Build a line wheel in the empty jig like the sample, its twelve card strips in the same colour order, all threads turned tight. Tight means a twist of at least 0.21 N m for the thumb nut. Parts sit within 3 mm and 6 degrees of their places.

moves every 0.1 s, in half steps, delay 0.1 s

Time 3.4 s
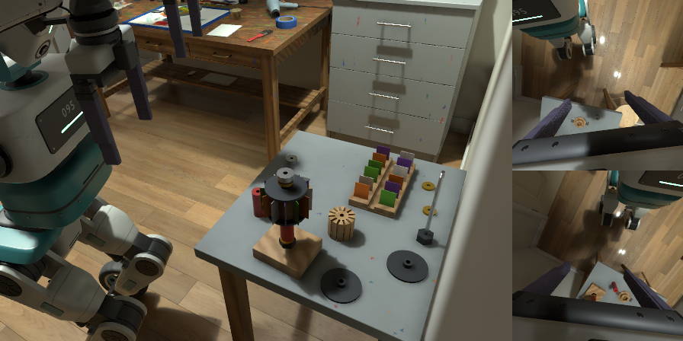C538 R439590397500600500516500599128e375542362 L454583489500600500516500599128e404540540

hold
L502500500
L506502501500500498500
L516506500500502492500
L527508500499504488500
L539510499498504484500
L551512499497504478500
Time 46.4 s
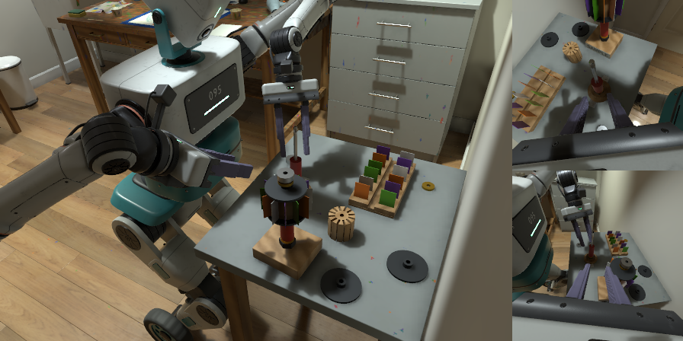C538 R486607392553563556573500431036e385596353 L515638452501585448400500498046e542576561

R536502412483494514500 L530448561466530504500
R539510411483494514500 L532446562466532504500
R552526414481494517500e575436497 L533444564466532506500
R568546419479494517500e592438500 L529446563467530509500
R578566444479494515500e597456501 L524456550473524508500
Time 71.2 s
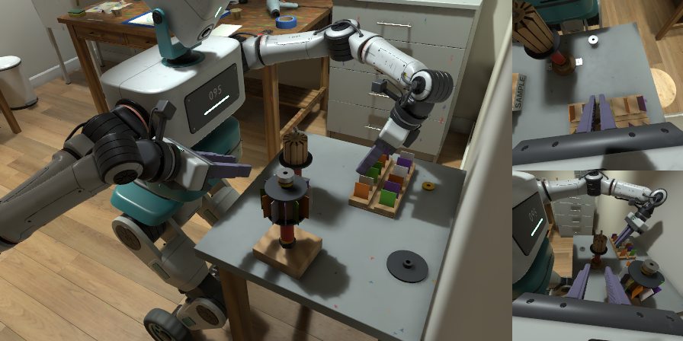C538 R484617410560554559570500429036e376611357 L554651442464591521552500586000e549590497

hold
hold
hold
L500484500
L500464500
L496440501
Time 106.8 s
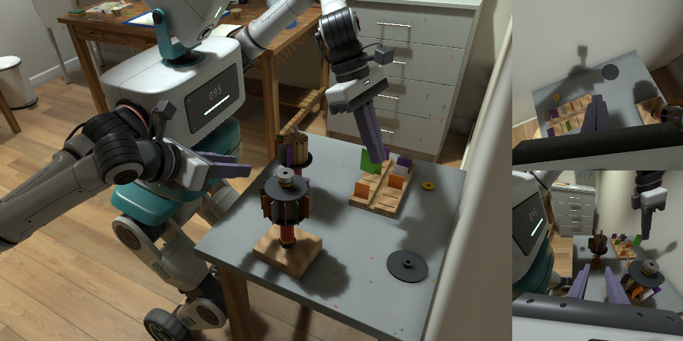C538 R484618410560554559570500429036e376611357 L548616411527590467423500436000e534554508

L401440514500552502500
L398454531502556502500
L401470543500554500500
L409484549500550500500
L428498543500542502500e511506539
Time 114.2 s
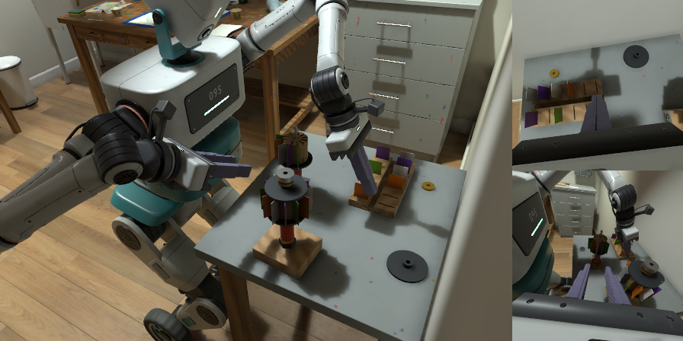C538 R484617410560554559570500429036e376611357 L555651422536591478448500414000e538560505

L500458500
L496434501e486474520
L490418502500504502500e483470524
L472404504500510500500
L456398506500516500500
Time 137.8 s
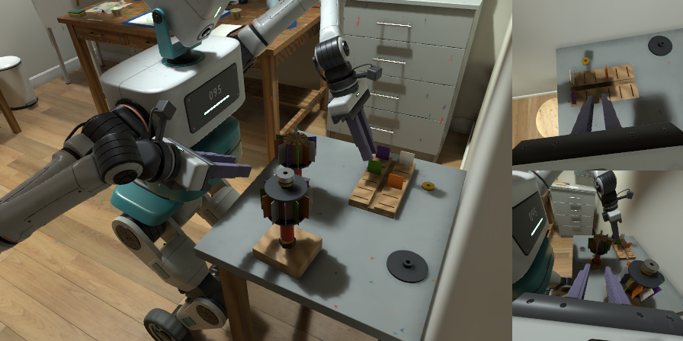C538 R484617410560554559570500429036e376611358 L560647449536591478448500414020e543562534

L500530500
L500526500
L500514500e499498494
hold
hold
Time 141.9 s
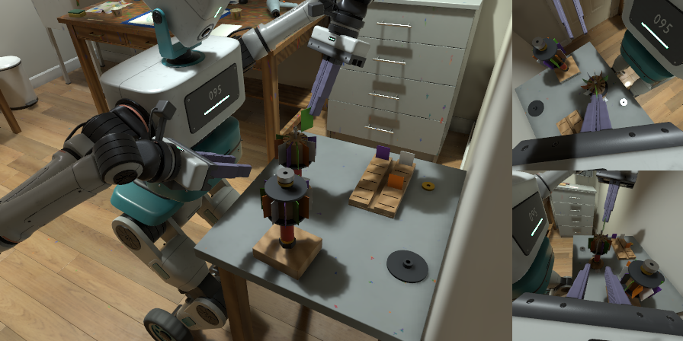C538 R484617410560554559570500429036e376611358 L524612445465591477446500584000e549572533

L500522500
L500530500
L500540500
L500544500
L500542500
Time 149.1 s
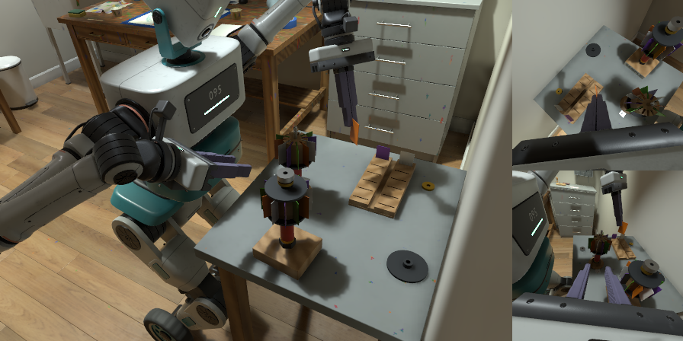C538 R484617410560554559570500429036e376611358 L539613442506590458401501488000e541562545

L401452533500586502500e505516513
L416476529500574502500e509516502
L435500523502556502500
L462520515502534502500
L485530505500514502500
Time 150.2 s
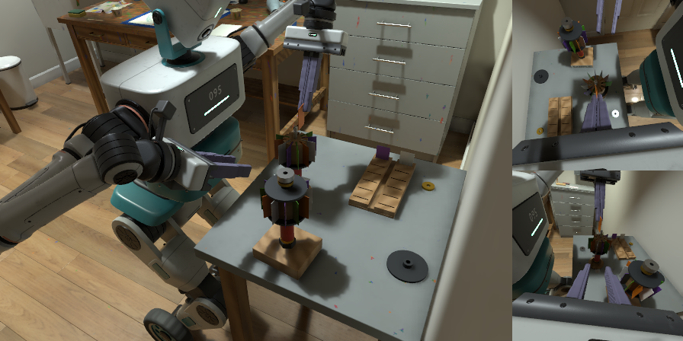C538 R484617410560554559570500429036e376611357 L519611450480590462411500547000e543568547

hold
L500508500
L500516500500502500500
L502520500
L500522500500500500500
L500532502
L500540502500498500500
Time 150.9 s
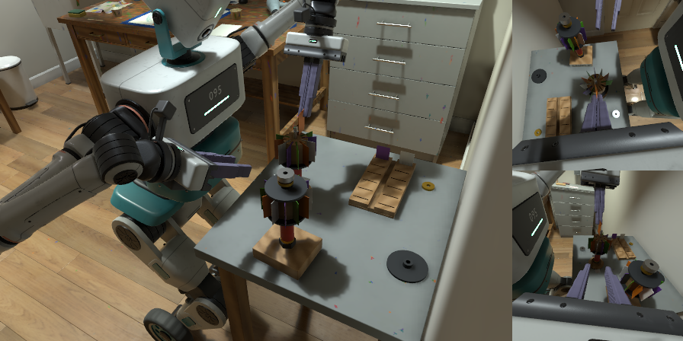C538 R484617410560554559570500429036e376611357 L519616450480590462412500547000e544570548

L500544500
L500540498500498500500
L498532498e502502500
L497520497
L497508497
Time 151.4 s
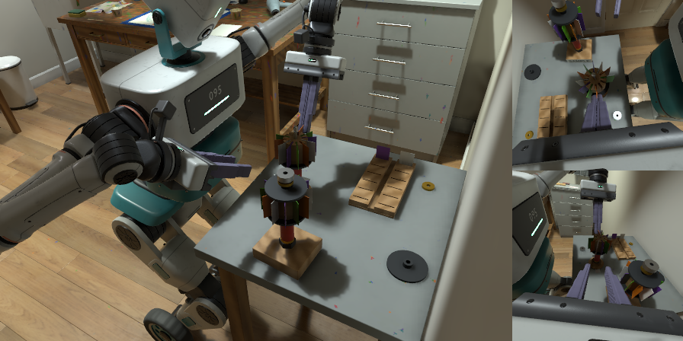C538 R484617410560554559570500429036e376611358 L519626449480590462411500546000e546572548

hold
L500500500
hold
L500500500500500500510
L500500500500500500509
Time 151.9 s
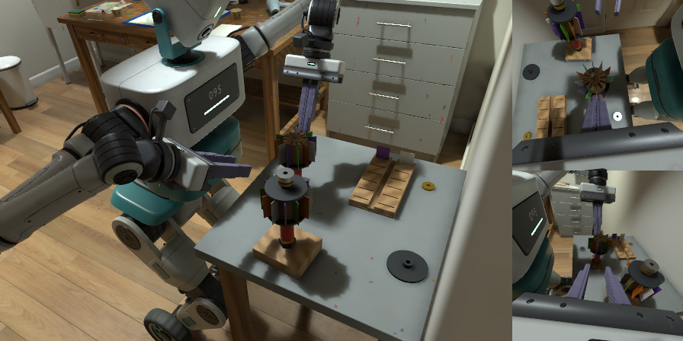C538 R484617410560554559570500429036e376611358 L519627449480590462411500546000e546572548

hold
hold
hold
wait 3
L500482500
L502462500500498500512
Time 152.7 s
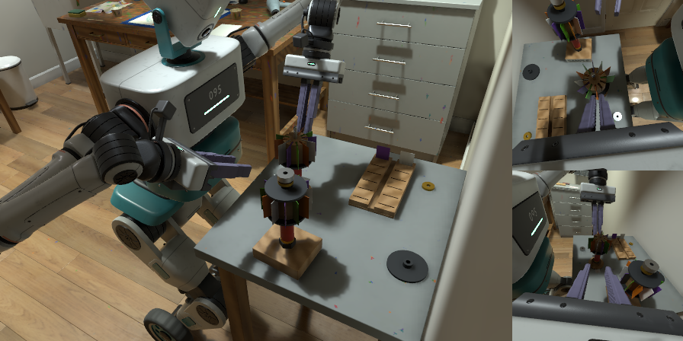C538 R484617410560554559570500429036e376611358 L519627449480590462411500546008e546572548

L512450499500492500500
L527454502500482500500
L561482505500460500500
L594514506500436500500e486496528
L614534507500422500500
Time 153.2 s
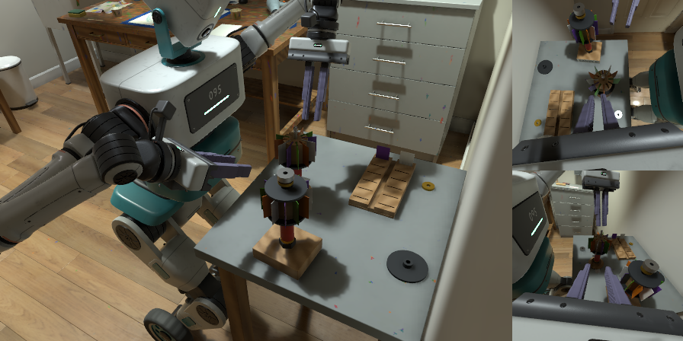C538 R484617410560554559570500429036e376611358 L529618449489591459403500524020e543569552

L623542511500416498500
L626546515500414498500
L626546515500414498500e499490488
L624546515502416500500e502484471
L618544514502420498500
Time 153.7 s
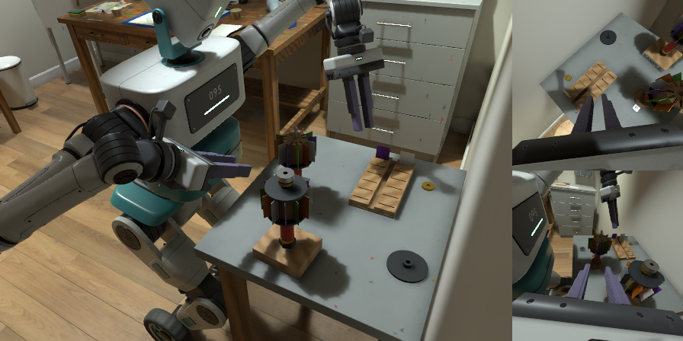C538 R484617410560554559570500429036e376611357 L562630453521591464414499448020e542568551

L595542513502432498500
L570540511500450498500
L541540507500470498500
L517536504500486498500
L506522501
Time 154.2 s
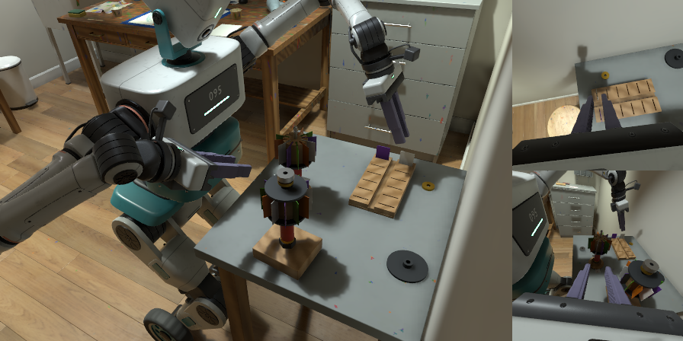C538 R484617410560554559570500429036e376611357 L582641455536591478448500415020e545569543

L502508500
hold
hold
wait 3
L498510500
L497522503
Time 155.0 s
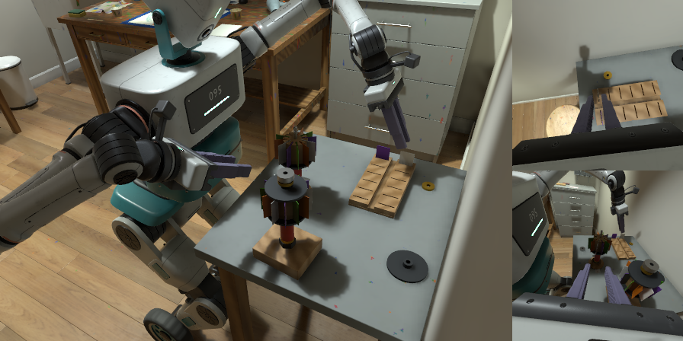C538 R484617410560554559570500429036e376611357 L582643455537590478448500414020e545569543

L498530502
L500532500
L500530500
L498526500
L500516500
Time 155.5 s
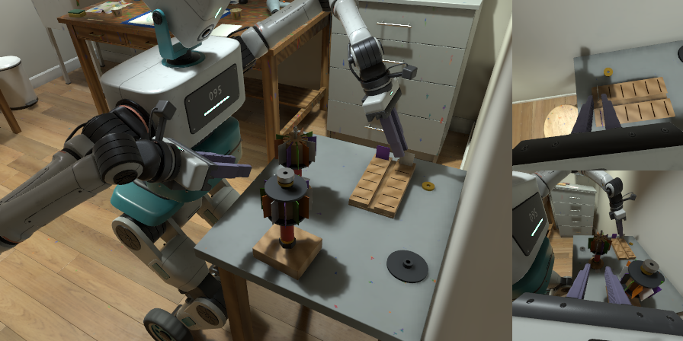C538 R484617410560554559570500429036e376611357 L582651456537590478448500414020e547572543

L500506500
hold
L500500500500500502480
hold
L500500500500500500500
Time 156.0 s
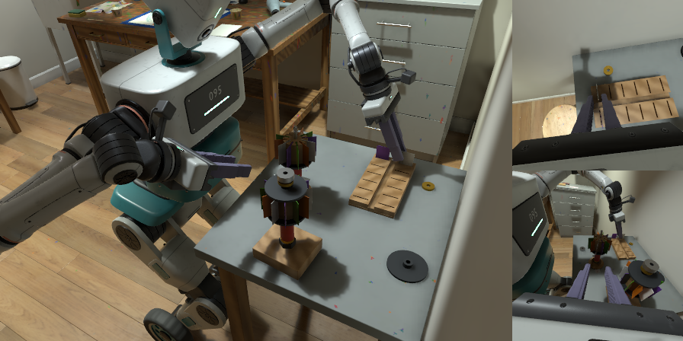C538 R484617410560554559570500429036e376611357 L582652456536591478448500414020e547573543

hold
hold
hold
L500480500
L498458500
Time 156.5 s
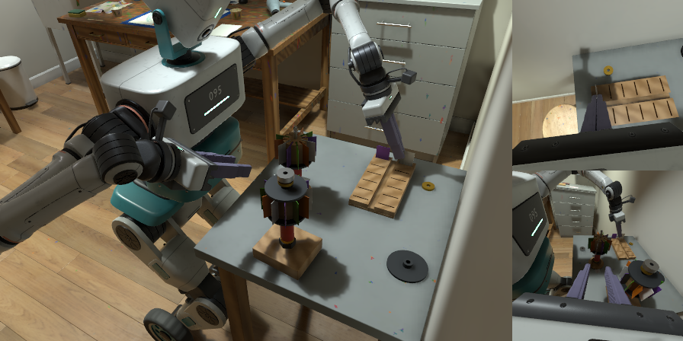C538 R484618410560554559570500429036e376611357 L582651456536591478448500414000e547572543

L494436499500502500500
L485422499500506500500
L460414495500516500500
L431416493500528500500
L412418491500538500500
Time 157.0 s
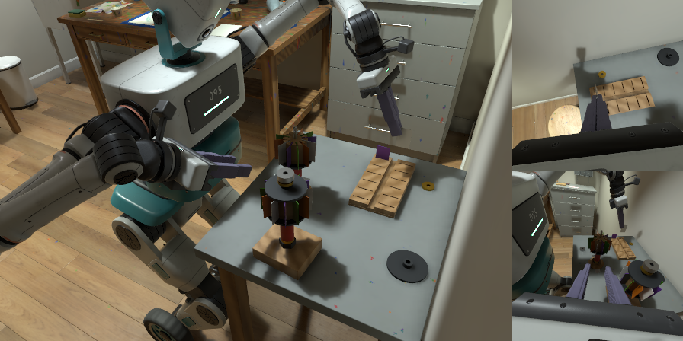C538 R484617410560554559570500429036e376611357 L573630455533590474438500421000e543567548

L404420491500542500500e476476522
L397424490502544502500
L391432490502546502500
L383446491500548502500
L375458491500552502500
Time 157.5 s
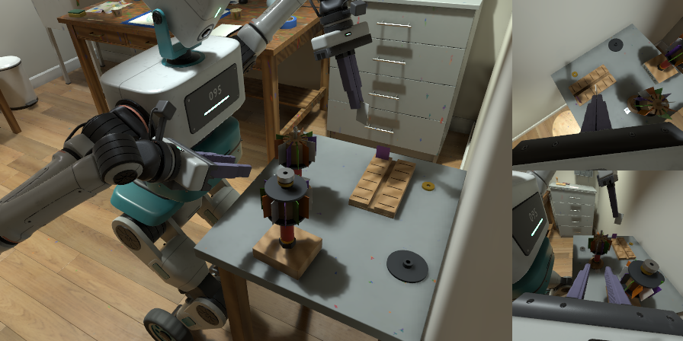C538 R484618410560554559570500429036e376611357 L544610453520591463411501453000e537561552

L373472492500552502500e491486498
L379486490500550502500e492486494
L400498492500542502500
L425506494500532502500
L456520498500520502500
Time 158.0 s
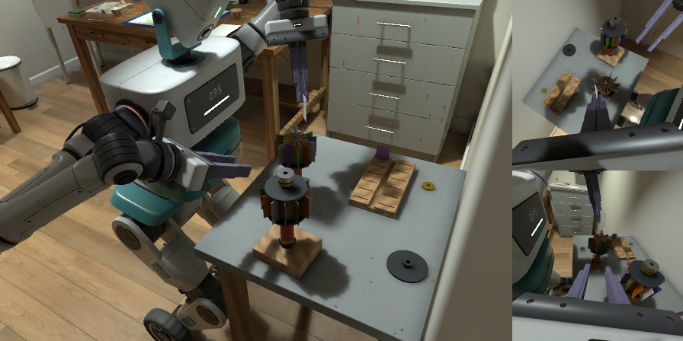C538 R484618410560554559570500429036e376611358 L515607451504591458400501493000e536559550

L481530498
L496522499498502502500
hold
L500500500
hold
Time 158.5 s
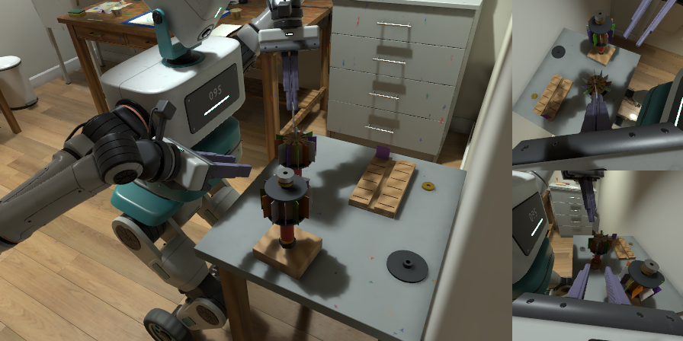C538 R484617410560554559570500429036e376611357 L513611451501591458400500497000e537560550

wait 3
L500508500
L500516498
L502522498
L502524500
L500530500500498500500
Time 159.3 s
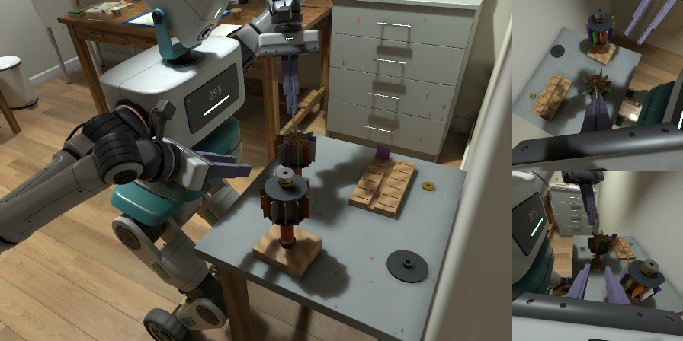C538 R484617410560554559570500429036e376611357 L513615451501591458400500497000e538561550

L498538500
L498542500500498500500e502502500
L500542500
L500532498500498500500
L501522496
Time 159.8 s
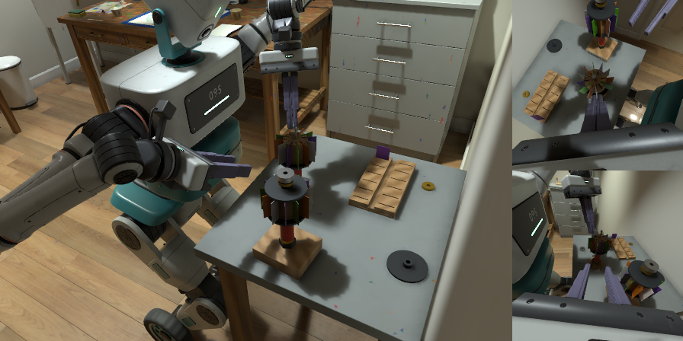C538 R484617410560554559570500429036e376611358 L513625451502591458400500495000e540562549

L501510496
L500502498
hold
hold
hold
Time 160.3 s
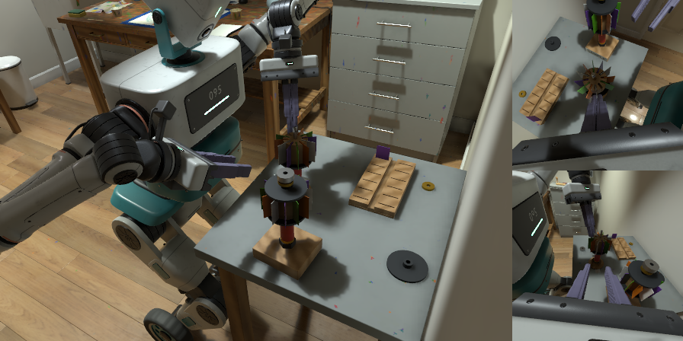C538 R484617410560554559570500429036e376611358 L513627450502591458400500494000e540563548

L500500500500500500510
L500500500500500500509
hold
hold
hold
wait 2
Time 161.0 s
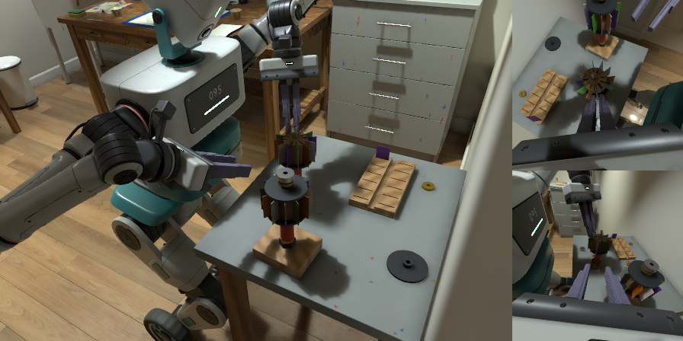C538 R484617410560554559570500429036e376611358 L513627450502591458400500494008e540563548

hold
L500482500
L502464500500500500512
L509454502500496500500
L524454505500488500500
L556476512500472500500
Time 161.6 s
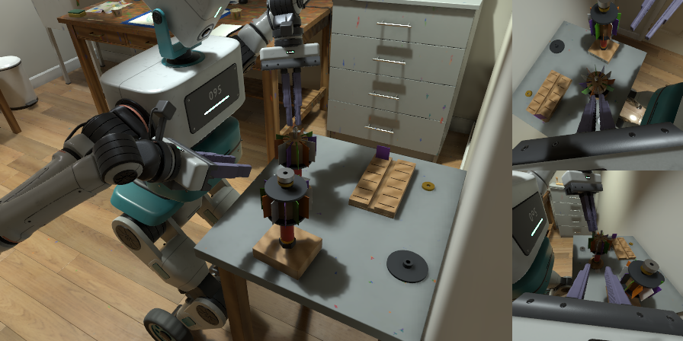C538 R484617410560554559570500429036e376611358 L515618451504591458400500490020e538561550

L586504520500456500500e492504526
L608522525500446498500
L617528529500442498500
L617538529500442500500
L615548527500442500500
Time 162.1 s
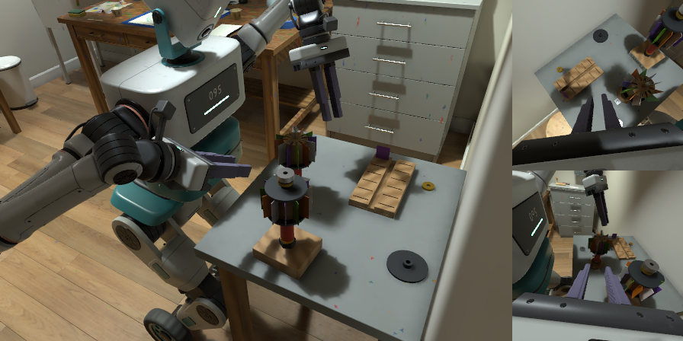C538 R484617410560554559570500429036e376611358 L544623457523591464417499445020e538565556

L607554527502444498500e509508494
L598556527502450498500e510506488
L579554521502460498500
L556550514500470498500
L532544507500484498500
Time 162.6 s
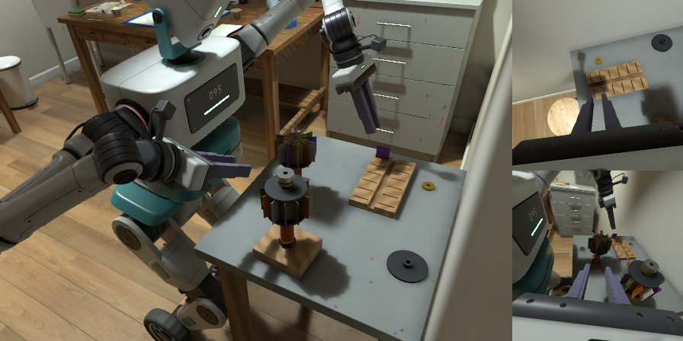C538 R484617410560554559570500429036e376611358 L567638463535591477446500416020e541568553

L513536503500494498500
L502520502
L500508500
hold
hold
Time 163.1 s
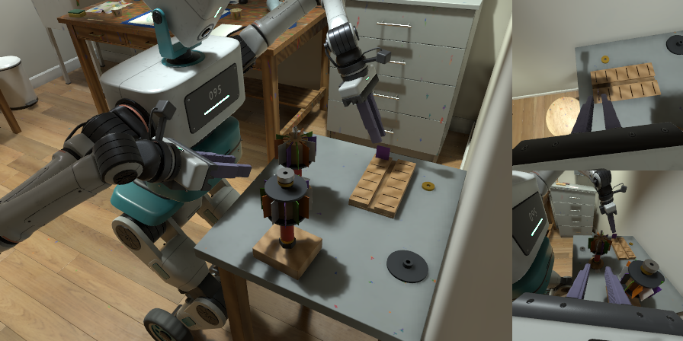C538 R484617410560554559570500429036e376611358 L569643463537590478449500414020e543570552

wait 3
L500510500
L498522500500500502500
L500530500
L500532500
L498530500e503502495
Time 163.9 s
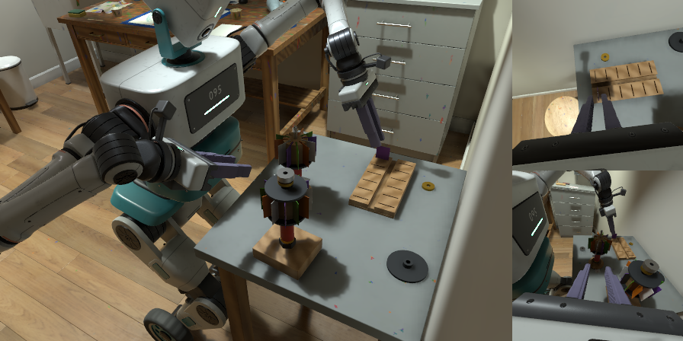C538 R484617410560554559570500429036e376611358 L569648463536591478449500414020e544572552

L500526500
L500514500
hold
hold
L500500500500500500480
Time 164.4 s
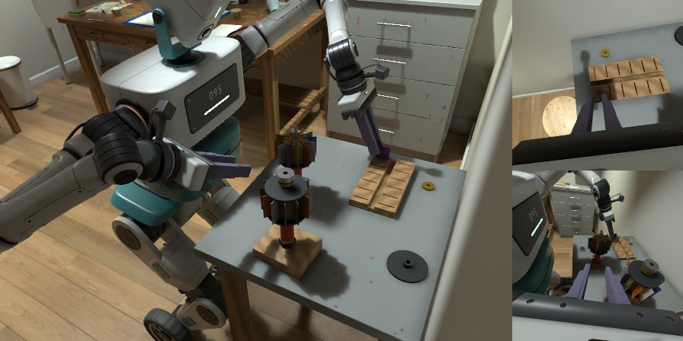C538 R484617410560554559570500429036e376611358 L569652463536591478449500414020e545572551

hold
hold
hold
hold
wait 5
L500482500
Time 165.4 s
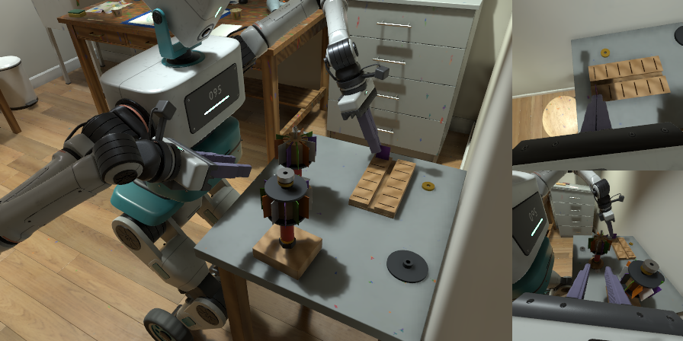C538 R484617410560554559570500429036e376611358 L569652463536591478449500414000e545572551

L500460500
L496436501
L485422499500502500500
L462416502502508500500
L435416504502514500500e471468517
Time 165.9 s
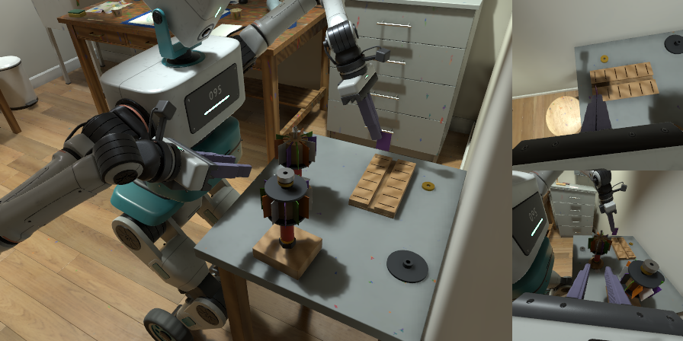C538 R484617410560554559570500429036e376611358 L566637464536591478447500415000e541567554

L417418504500516500500e468466520
L407420505500518500500e467468518
L402424500500520502500e469468509
L398430492500522502500e473466498
L392444477500524502500e475460479
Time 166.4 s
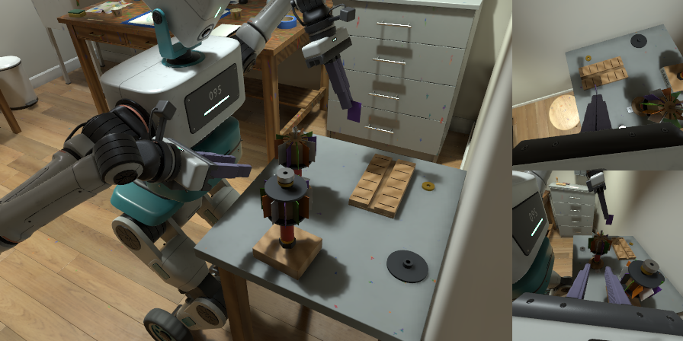C538 R484617410560554559570500429036e376611358 L542615464532591472434500425000e532558557

L389458461502526502500e486462458
L390472447500526502500e497466439
L397486441500524502500
L415498449500520502500
L436506461498516502500
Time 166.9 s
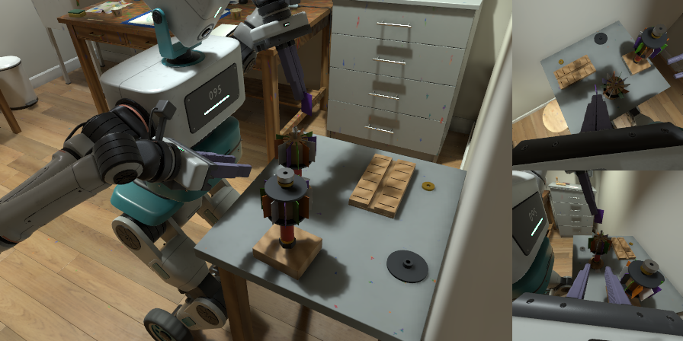C538 R484617410560554559570500429036e376611358 L514606453525591467419501442000e528548542

L464520477
L486530491498504500500
L497520497
hold
L500500500500500502500
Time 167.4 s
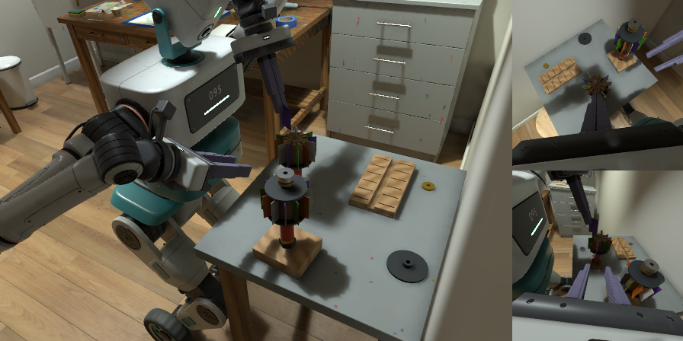C538 R484617410560554559570500429036e376611358 L507611449523590464415500447000e528547539

hold
hold
hold
hold
L500510500
L500518502
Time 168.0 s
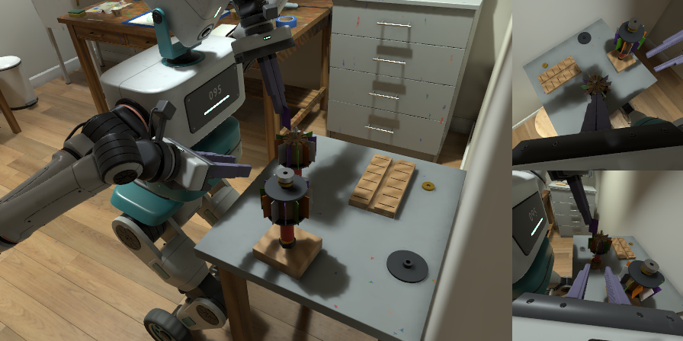C538 R484617410560554559570500429036e376611358 L507611449522591464415500447000e528547539

L500520502
L500522500
L500530498
L500540500500498500500
L500544500e498498490
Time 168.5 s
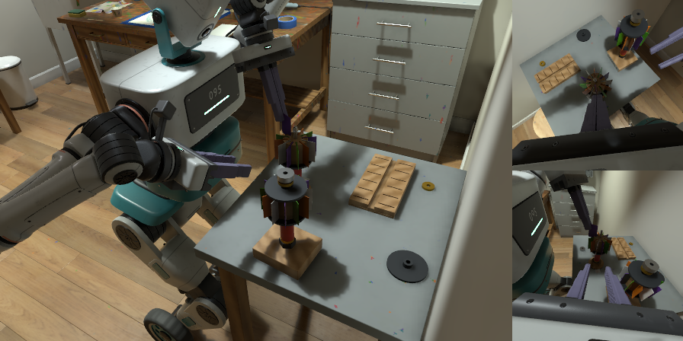C538 R484617410560554559570500429036e376611358 L507618449522591464416500446000e530548537

L500542500500498500500
L500532498
L503522495
hold
L500502498
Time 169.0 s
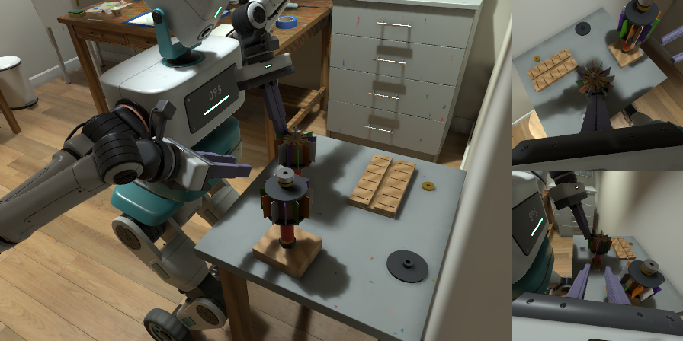C538 R484617410560554559570500429036e376611358 L507627448523591465416500445000e530548535

hold
hold
hold
L500500500500500500510
L500500500500500500509
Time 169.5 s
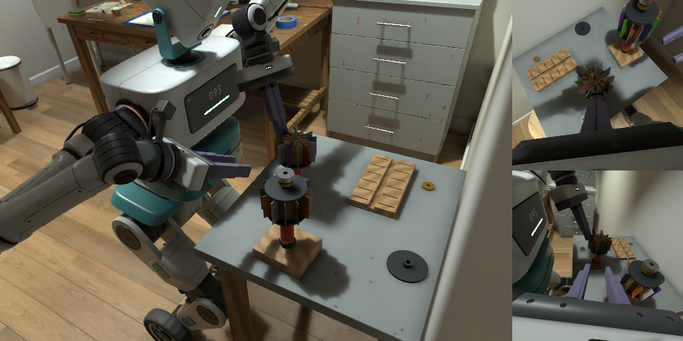C538 R484617410560554559570500429036e376611358 L507627448523591465416500445000e530548534

hold
hold
hold
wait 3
R515486501498500502500 L500480500
R531472503497502505500 L502460502
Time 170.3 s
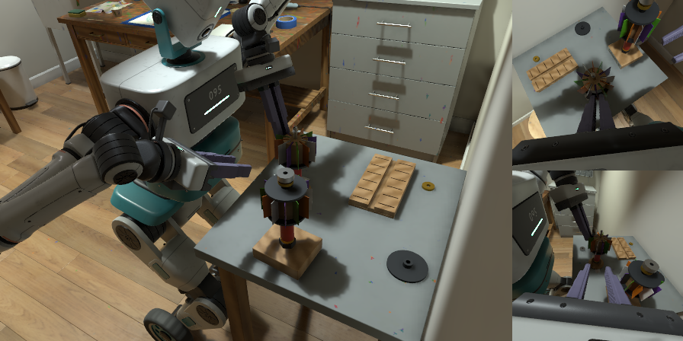C538 R484617410560554559570500429036e377609357 L507627448523591465416500445008e530548535

R554452504494506508500 L513450503495508497500
R572440502492510508500 L526452508490518494500
R590444498490512510500e585374493 L551470519482536492500
R601460492489512513500e596376507 L572488527471552488500
R597486484489512513500e587406513 L566498538467556489500
